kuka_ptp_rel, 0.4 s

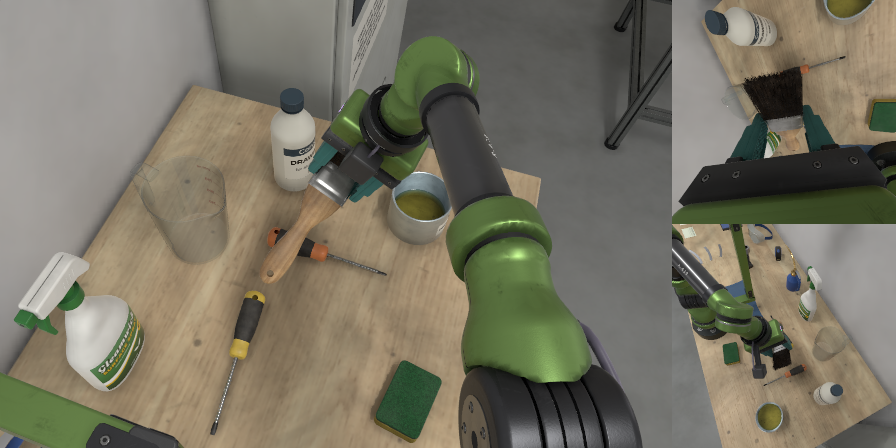R joints 16 2 36 101 -138 -76 44, 345 201 1181, 9 39 -92, -13 -91 -40, 50. Camera -60 102 1732, 52 13 -85, 30 -95 4

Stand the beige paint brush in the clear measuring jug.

PTP_REL {A1 -7.27, A2 4.18, A3 5.39, A4 -5.52, A5 -4.60, A6 11.08, A7 -21.96}
GRIP(40.0)
